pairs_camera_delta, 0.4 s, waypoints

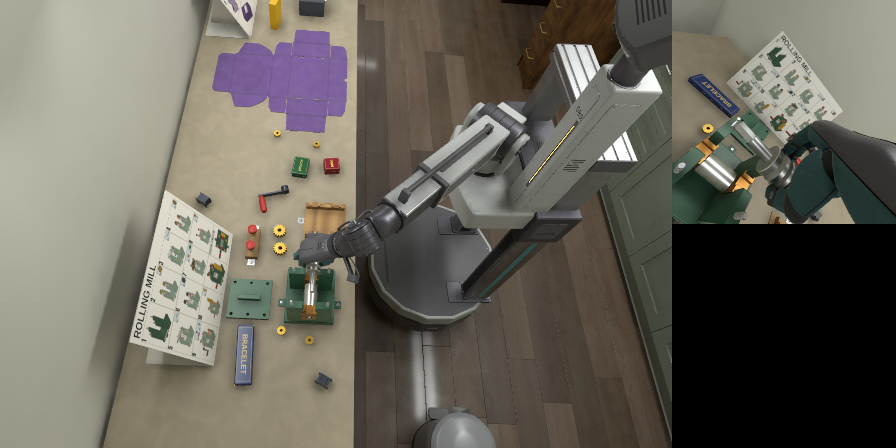R -61 104 1237, -6 31 95, -100 -5 -4, 31, tips 17 24 122, 24 69 123, 8 70 123, -8 29 65, -16 31 56. Base. Camera 1370, 6 -47 -88

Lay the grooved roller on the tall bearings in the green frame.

position x=-5 y=+27 z=-4 grip=-15 thumb thumb_x=+3 thumb_y=+37 thumb_z=-17 index index_x=-2 index_y=-15 index_z=-4 middle middle_x=-3 middle_y=-23 middle_z=-11 ring ring_x=+0 ring_y=+0 ring_z=-1 little little_x=+1 little_y=+0 little_z=+1 | base forward=+0 left=+0 turn_left=+0.0
